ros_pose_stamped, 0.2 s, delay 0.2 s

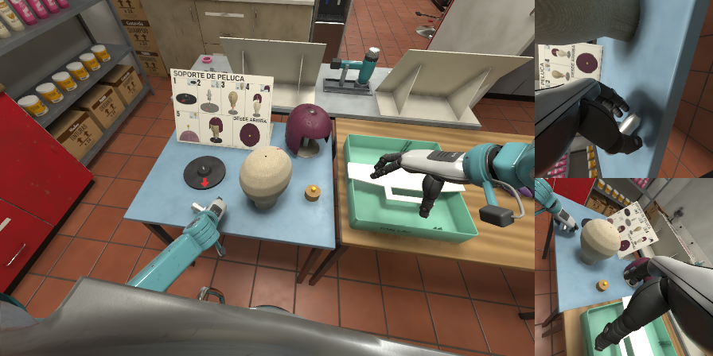R 400 -216 326, 0 0 -100, 71 70 0, 96, tips 15 -12 123, 21 106 124, 4 106 125. L 413 269 22, 16 52 -84, -96 29 0, 47, tips 15 -16 124, 22 -78 126, 4 -78 125. Base. Head 10 54. Camera 111 13 710, 58 10 -81, 17 -98 0
right_pose: {position: {x: 0.3998, y: -0.2165, z: 0.3259}, orientation: {x: 0.385, y: 0.923, z: 0.000, w: 0.002}}
right_gripper: {position: 0.0960}
right_thumb: {thumb_x: 0.0150, thumb_y: -0.0120, thumb_z: 0.1231}
right_index: {index_x: 0.0212, index_y: 0.1056, index_z: 0.1242}
right_middle: {middle_x: 0.0041, middle_y: 0.1063, middle_z: 0.1253}
left_pose: {position: {x: 0.4126, y: 0.2692, z: 0.0217}, orientation: {x: -0.572, y: 0.769, z: 0.169, w: 0.228}}
left_gripper: {position: 0.0467}
left_thumb: {thumb_x: 0.0146, thumb_y: -0.0160, thumb_z: 0.1244}
left_index: {index_x: 0.0217, index_y: -0.0777, index_z: 0.1258}
left_middle: {middle_x: 0.0043, middle_y: -0.0776, middle_z: 0.1251}
base: {forward: 0.0000, left: 0.0000, turn_left: 0.000}
head: {pan: 0.176, tilt: 0.941}

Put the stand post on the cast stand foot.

left_pose: {position: {x: 0.4127, y: 0.2693, z: 0.0205}, orientation: {x: -0.572, y: 0.770, z: 0.169, w: 0.228}}
left_gripper: {position: 0.0367}
left_thumb: {thumb_x: 0.0156, thumb_y: -0.0210, thumb_z: 0.1244}
left_index: {index_x: 0.0211, index_y: -0.0714, index_z: 0.1252}
left_middle: {middle_x: 0.0043, middle_y: -0.0726, middle_z: 0.1251}
